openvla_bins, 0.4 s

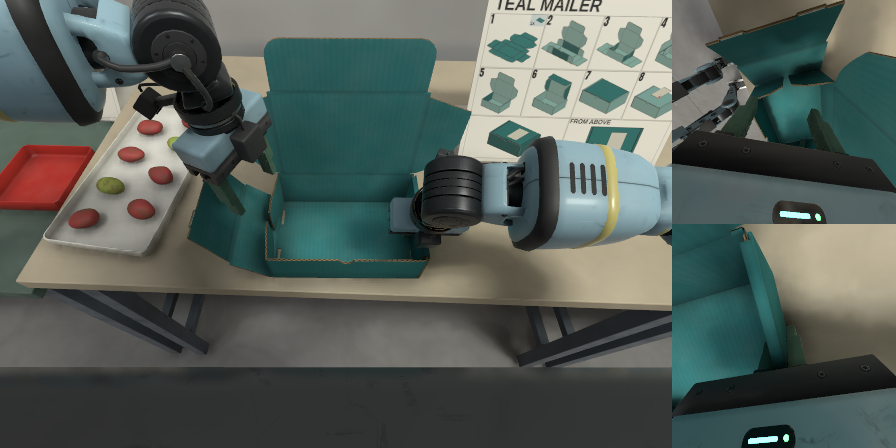R 140 13 584, 0 24 97, 100 3 -1, 9. L -121 -55 460, 11 54 84, 46 -77 44, 70. Base. Camera 1295, 0 -54 -84

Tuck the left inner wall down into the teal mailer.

128 128 128 128 128 128 15 114 121 118 139 171 166 90 128 128 128
